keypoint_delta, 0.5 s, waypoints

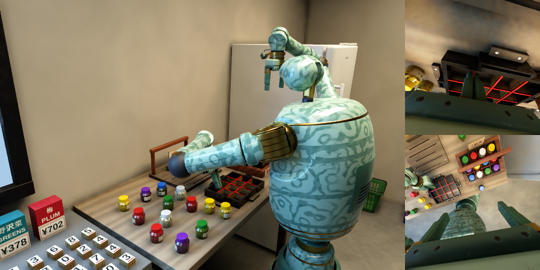R 330 190 1321, 0 100 0, 71 0 70, 110. L 77 606 1153, 31 92 -24, 61 0 79, 3. Base. Camera 642, 0 31 95, 100 -1 0

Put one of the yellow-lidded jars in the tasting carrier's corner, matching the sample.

R500500500 L499494501510500511492500487 B500500500
